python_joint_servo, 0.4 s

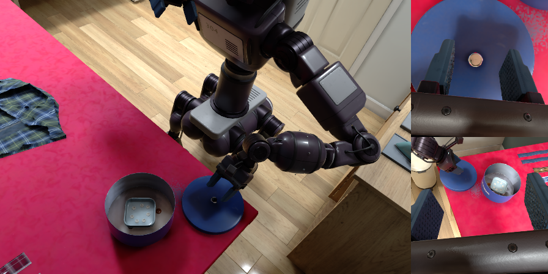R joints 109 63 -39 141 71 -59 -148, 480 15 463, 42 83 -36, 88 -29 36, 94. L joints 17 69 -4 132 -145 61 44, 585 349 83, 70 -8 -71, -12 -99 -1, 53. Torso joints 139. Camera 1058 558 929, -54 -34 -77, -67 73 14
right.servo_j([1.903, 1.100, -0.680, 2.468, 1.231, -1.027, -2.583])
right.gripper.move(0.094)
left.servo_j([0.290, 1.202, -0.076, 2.309, -2.537, 1.071, 0.774])
left.gripper.move(0.053)
torso.move(0.139)

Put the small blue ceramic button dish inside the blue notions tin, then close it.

right.servo_j([1.904, 1.100, -0.680, 2.468, 1.230, -1.028, -2.582])
left.servo_j([0.286, 1.202, -0.073, 2.307, -2.535, 1.069, 0.772])
left.gripper.move(0.050)
